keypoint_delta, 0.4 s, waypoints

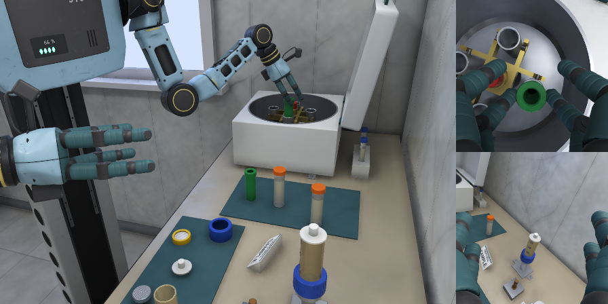R -136 202 427, 91 10 41, 42 -29 -86, 112, tips 19 -66 131, 19 66 131, -19 66 131, -19 -66 131. L 192 376 1119, 50 87 2, 2 1 -100, 48, tips 19 32 131, 19 -32 131, -19 -23 135, -19 22 134. Base. Camera 602, -2 45 89, 100 5 0

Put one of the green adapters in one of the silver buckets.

R500500500499500500499500500 L499545500501500504501500495t500499500i500501500m500514497r500486496 B500500500
